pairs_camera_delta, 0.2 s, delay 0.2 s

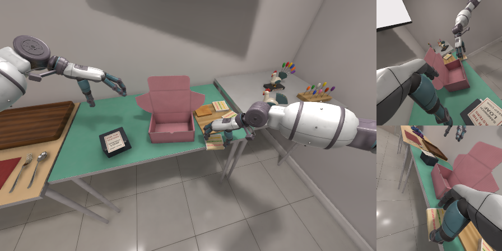R 146 77 732, -6 67 74, -89 -36 26, 78, tips 21 10 153, 30 108 155, 6 108 154. L -360 -124 633, 16 64 75, -91 38 -13, 119, tips 21 14 152, 30 -130 154, 6 -130 154. Base. Head -8 46. Camera 635, 0 -70 -72

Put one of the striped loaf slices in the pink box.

R: position x=+1 y=+11 z=-14 rotation rx=+2.1 ry=+17.9 rz=+20.5 grip=-2 thumb thumb_x=+0 thumb_y=-1 thumb_z=+0 index index_x=+0 index_y=-2 index_z=+0 middle middle_x=+0 middle_y=-3 middle_z=+0 | L: position x=+0 y=+0 z=+1 | base forward=+0 left=+0 turn_left=+0.0 | head pan=+0.1 tilt=+0.0
